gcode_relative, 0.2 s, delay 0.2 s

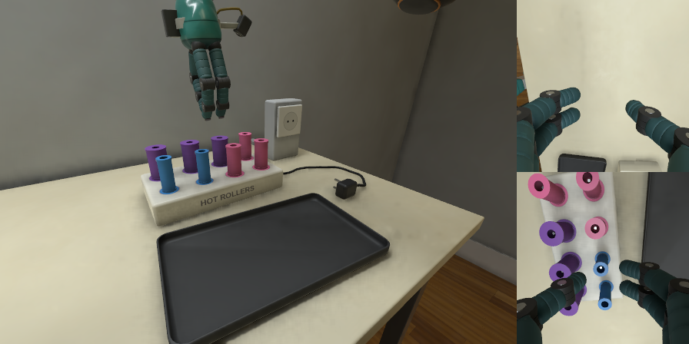R 556 -191 986, 4 -6 -100, -100 7 -5, 33, tips 0 -26 145, 12 24 146, -12 24 146. L 455 269 1020, 0 -2 -100, 100 0 0, 46, tips 0 32 146, 12 -31 147, -12 -31 147. Base. Head -33 24. Camera 184 -50 1037, 77 -50 -41, -55 -84 0

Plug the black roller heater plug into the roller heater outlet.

T1 G91 G1 X-12.5 Y-16.3 Z-10.0 A-3.3 B-2.4 C6.1 S36.9
T1 M100 (middle) 0.0 1.5 0.2
T2 G91 G1 X0.0 Y0.0 Z0.0 A0.0 B0.0 C0.0 S45.9
